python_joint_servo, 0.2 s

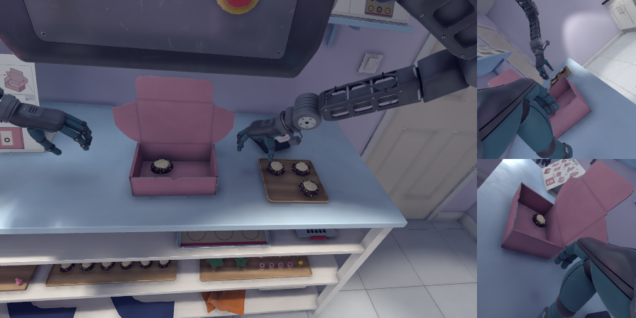R joints -22 72 -43 124 4 -17 17, 241 -235 120, 15 -4 -99, 51 86 4, 85, tips 15 -3 124, 24 97 125, 6 97 125, -10 41 66. L joints -42 35 11 112 -86 73 69, 218 274 153, 13 -32 -94, 6 95 -32, 62, tips 15 -8 125, 21 -86 126, 4 -86 125, -13 -86 122. Torso joints 720. Base. Camera -376 -10 624, 74 -21 -64, -16 -98 13
right.servo_j([-0.386, 1.251, -0.748, 2.157, 0.079, -0.298, 0.296])
right.gripper.move(0.085)
right.move_thumb(0.015, -0.003, 0.124)
right.move_index(0.024, 0.097, 0.125)
right.move_middle(0.006, 0.097, 0.125)
right.move_ring(-0.010, 0.041, 0.066)
left.servo_j([-0.735, 0.608, 0.198, 1.949, -1.499, 1.277, 1.206])
left.gripper.move(0.062)
left.move_thumb(0.015, -0.008, 0.125)
left.move_index(0.021, -0.086, 0.126)
left.move_middle(0.004, -0.086, 0.125)
left.move_ring(-0.013, -0.086, 0.122)
torso.move(0.720)
base.move(0.000, 0.000, 0.000)

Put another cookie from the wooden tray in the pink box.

right.servo_j([-0.565, 1.257, -0.529, 2.027, 0.020, -0.189, 0.498])
right.gripper.move(0.087)
right.move_thumb(0.015, -0.004, 0.124)
right.move_middle(0.006, 0.098, 0.125)
left.servo_j([-0.735, 0.608, 0.197, 1.950, -1.501, 1.276, 1.207])
left.gripper.move(0.063)
